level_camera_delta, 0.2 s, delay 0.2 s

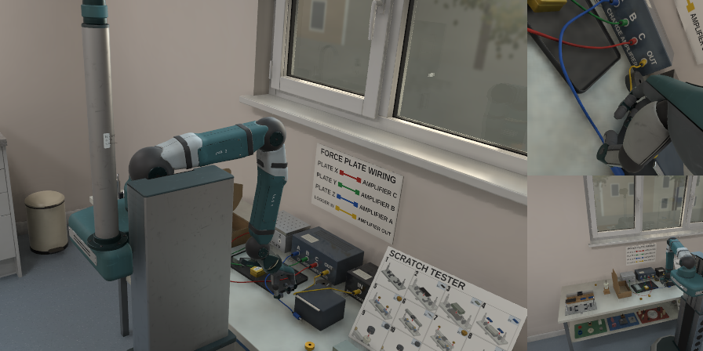R 127 978 1458, 17 97 -20, 68 3 73, 11, tips 17 28 106, 18 66 108, 7 43 74. Base. Camera 1012, 2 36 93, 100 -6 0

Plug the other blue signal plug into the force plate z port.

R503528496500500500501t500500500i500500499m500500499 B500500500
